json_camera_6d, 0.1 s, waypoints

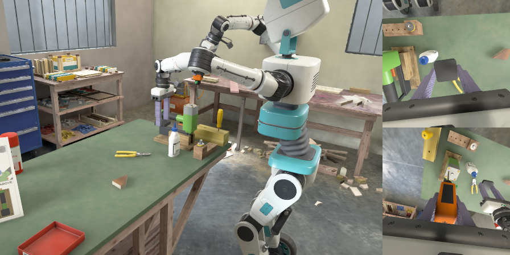R 27 -280 1545, -43 78 46, -37 31 -88, 42. L -135 -29 1444, -4 94 35, -43 30 -85, 59. Base. Camera 1429, 5 -94 -35
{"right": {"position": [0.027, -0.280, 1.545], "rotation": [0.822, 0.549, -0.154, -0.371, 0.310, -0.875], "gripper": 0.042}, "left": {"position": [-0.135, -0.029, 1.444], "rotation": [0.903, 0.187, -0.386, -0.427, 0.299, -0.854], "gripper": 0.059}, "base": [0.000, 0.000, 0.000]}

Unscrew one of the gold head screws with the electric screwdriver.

{"right": {"position": [0.011, -0.272, 1.514], "rotation": [0.833, 0.541, -0.120, -0.331, 0.312, -0.890], "gripper": 0.032}, "left": {"position": [-0.163, 0.011, 1.424], "rotation": [0.896, 0.199, -0.397, -0.441, 0.291, -0.849], "gripper": 0.049}, "base": [0.000, 0.000, 0.000]}
